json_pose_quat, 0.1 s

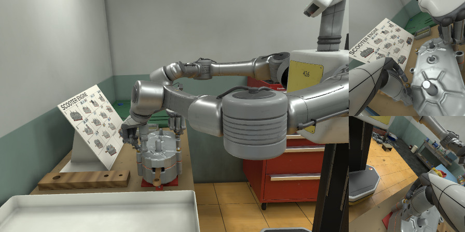R 555 -73 895, 1 0 -100, -43 90 0, 6, tips 17 34 123, 18 67 124, 7 46 80, -11 44 71. L 684 75 895, -1 2 -100, -61 79 2, 8, tips 17 -34 122, 18 -68 123, 6 -47 80, -11 -44 71. Base. Camera 546 822 1243, 2 -96 -30, -100 -1 -4
{"right": {"position": [0.555, -0.073, 0.895], "rotation": [0.005, -0.220, 0.976, 0.000], "gripper": 0.006, "thumb": [0.017, 0.034, 0.123], "index": [0.018, 0.067, 0.124], "middle": [0.007, 0.046, 0.080], "ring": [-0.011, 0.044, 0.071]}, "left": {"position": [0.684, 0.075, 0.895], "rotation": [0.002, 0.324, -0.946, -0.012], "gripper": 0.008, "thumb": [0.017, -0.034, 0.122], "index": [0.018, -0.068, 0.123], "middle": [0.006, -0.047, 0.080], "ring": [-0.011, -0.044, 0.071]}, "base": [0.000, 0.000, 0.000]}

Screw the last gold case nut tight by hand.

{"right": {"position": [0.555, -0.072, 0.894], "rotation": [-0.004, -0.449, 0.893, -0.003], "gripper": 0.000, "thumb": [0.018, 0.039, 0.123], "index": [0.019, 0.062, 0.124], "middle": [0.007, 0.047, 0.080]}, "left": {"position": [0.684, 0.075, 0.893], "rotation": [-0.002, 0.539, -0.842, -0.005], "gripper": 0.001, "thumb": [0.018, -0.038, 0.122], "index": [0.019, -0.064, 0.123]}}
